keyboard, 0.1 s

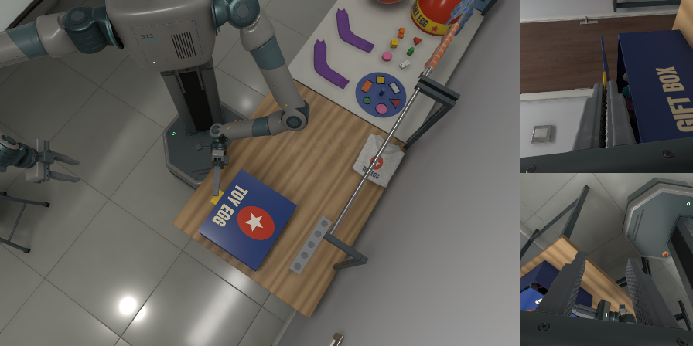R -620 1204 381, 34 94 6, -17 0 98, 51. L -160 1431 361, -4 5 -100, -9 99 6, 4. Base. Camera 1586, 1 95 30, 100 -1 0

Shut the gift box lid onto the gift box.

L> a1 f5 k1
